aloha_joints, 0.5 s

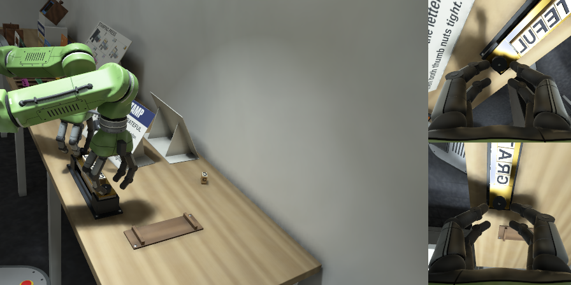R joints -10 -19 41 87 126 140 106, 420 -139 90, 0 0 -100, 86 51 0, 37, tips 18 -26 147, 18 26 147, -18 26 146, -18 -26 147. L joints -29 -36 45 95 132 132 -133, 316 67 72, 0 0 -100, -39 -92 0, 34, tips 18 25 146, 18 -25 147, -18 -24 147, -18 24 147. Torso joints 792. Base. Camera 442 -907 600, 25 87 -43, 97 -19 18
[-0.504, -0.625, 0.785, 1.665, 2.299, 2.306, -2.315, 0.27, 0.018, 0.025, 0.146, 0.018, -0.025, 0.147, -0.018, -0.024, 0.147, -0.018, 0.024, 0.147, -0.172, -0.325, 0.712, 1.514, 2.202, 2.438, 1.844, 0.29, 0.018, -0.026, 0.147, 0.018, 0.026, 0.147, -0.018, 0.026, 0.146, -0.018, -0.026, 0.147, 0.792, 0.000, 0.000, 0.000]

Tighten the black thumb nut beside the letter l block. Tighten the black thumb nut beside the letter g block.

[-0.501, -0.625, 0.784, 1.664, 2.301, 2.304, -2.318, 0.18, 0.018, 0.020, 0.146, 0.018, -0.018, 0.147, -0.018, -0.018, 0.147, -0.018, 0.018, 0.147, -0.172, -0.324, 0.712, 1.514, 2.202, 2.438, 1.844, 0.29, 0.018, -0.027, 0.147, 0.018, 0.027, 0.147, -0.018, 0.026, 0.146, -0.018, -0.025, 0.147, 0.792, 0.000, 0.000, 0.000]
